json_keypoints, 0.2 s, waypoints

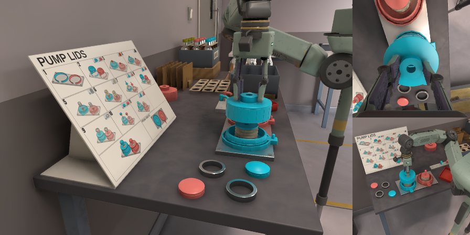R 549 173 145, 0 0 -100, -88 47 0, 42. Base. Camera 712 797 315, 4 -94 -35, -100 -3 -2
{"arm": {"points": [548.9, 173.3, 264.6, 576.2, 158.1, 144.6, 521.2, 187.5, 144.6]}, "base": [0.0, 0.0, 0.000]}

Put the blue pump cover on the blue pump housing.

{"arm": {"points": [549.4, 173.3, 261.8, 575.0, 159.0, 141.8, 523.3, 186.6, 141.8]}, "base": [0.2, -0.5, 0.000]}
